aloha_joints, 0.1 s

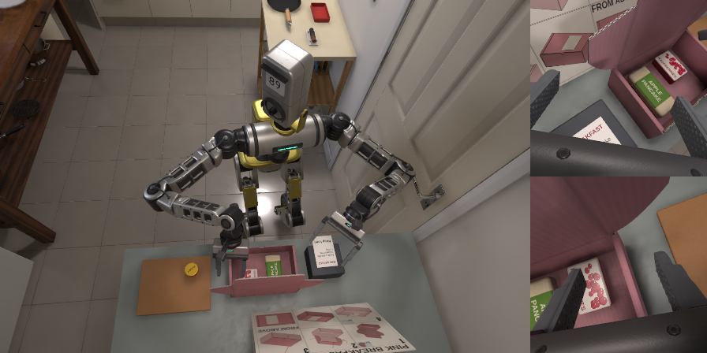R joints 78 63 -62 120 -119 93 67, 487 -290 981, 56 -14 -82, -28 -96 -3, 68. L joints 83 37 -60 106 80 -65 13, 510 22 1071, 47 -65 -61, -81 -58 0, 110. Torso joints 333. Base. Camera 724 -302 2018, -47 18 -86, 24 97 6
[1.455, 0.643, -1.044, 1.845, 1.395, -1.137, 0.236, 1.00, 1.360, 1.093, -1.088, 2.089, -2.084, 1.628, 1.170, 0.62, 0.333, 0.000, 0.000, 0.000]

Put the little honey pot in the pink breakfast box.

[1.455, 0.643, -1.044, 1.845, 1.394, -1.138, 0.236, 1.00, 1.356, 1.220, -1.037, 2.052, -1.908, 1.696, 1.148, 0.65, 0.333, 0.000, 0.000, 0.000]
